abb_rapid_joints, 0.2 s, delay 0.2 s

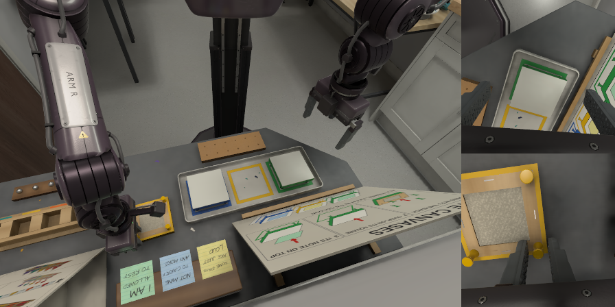R joints 82 17 -121 42 -60 18 18, 618 -240 828, 0 0 -100, 97 25 0, 23. L joints 106 57 -116 123 -74 0 94, 391 228 970, 0 0 -100, 87 50 0, 110. Torso joints 791. Base. Camera 772 -25 1415, -56 3 -83, 2 100 2
T_ROB_R: MoveAbsJ [81.6,17.3,-121.3,42.0,-59.8,18.4,17.6], vmax, fine, tool0;
T_ROB_R: g_MoveTo 22.9;
T_ROB_L: MoveAbsJ [105.6,56.6,-116.1,122.6,-74.3,-0.1,93.9], vmax, fine, tool0;
T_ROB_L: g_MoveTo 110.0;
Set_torso [791.1];
Set_base [0.0,0.0,0.0];

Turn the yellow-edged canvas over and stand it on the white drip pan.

T_ROB_R: MoveAbsJ [83.4,18.8,-120.6,44.9,-61.1,17.7,18.0], vmax, fine, tool0;
T_ROB_R: g_MoveTo 23.3;
